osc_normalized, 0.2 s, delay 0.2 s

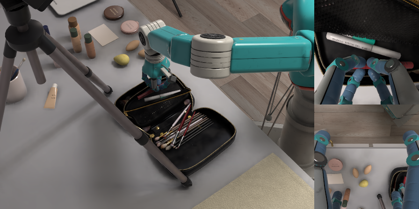R 477 -77 248, 0 0 -100, 0 100 0, 126, tips 0 -73 123, 72 0 123, 0 72 123, -72 0 123. L 514 218 54, 0 0 -100, 1 100 0, 9, tips 0 10 123, 11 0 123, 0 -13 123, -13 0 123. Camera 261 1191 1175, 16 -62 -77, -98 -20 -5

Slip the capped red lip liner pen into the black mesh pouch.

[0.000, 0.000, 0.000, 0.000, 0.000, 0.000, -1.00, 0.000, 0.000, 0.000, 0.000, 0.000, 0.000, 0.000, 0.000, 0.000, 0.000, 0.000, 0.000, -0.001, -0.002, -0.030, 0.000, 0.000, 0.000, 1.00, 0.000, 0.000, 0.000, 0.000, 0.000, 0.000, 0.000, 0.000, 0.000, 0.000, 0.000, 0.000]
